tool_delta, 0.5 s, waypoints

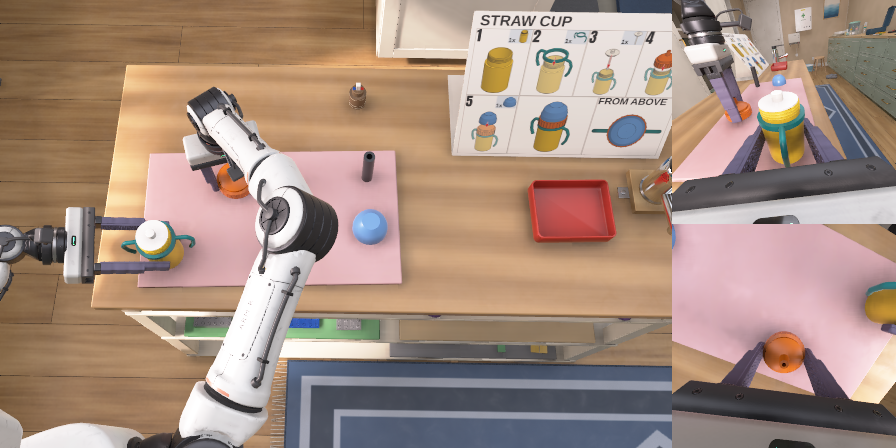R -192 1142 508, 0 100 0, -96 0 -27, 72. L -315 1119 362, 94 32 10, 11 0 -99, 67. Camera 1177, 0 94 34, 100 0 0

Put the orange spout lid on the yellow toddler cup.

R507509386499500502494 L500500500500500500491
